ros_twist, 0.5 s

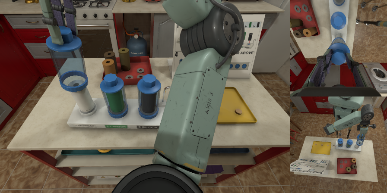R 499 271 347, -1 22 -98, -98 -18 -3, 40. Base. Head 13 48. Camera 233 17 472, 65 15 -74, 22 -98 0

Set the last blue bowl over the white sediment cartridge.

twist: {linear: {x: -0.003, y: 0.066, z: -0.131}, angular: {x: -0.39, y: -0.03, z: 0.02}}
gripper: {position: 0.030}
cmd_vel: {linear: {x: 0.000, y: 0.000}, angular: {z: 0.000}}
head: {pan: 0.00, tilt: 0.00}
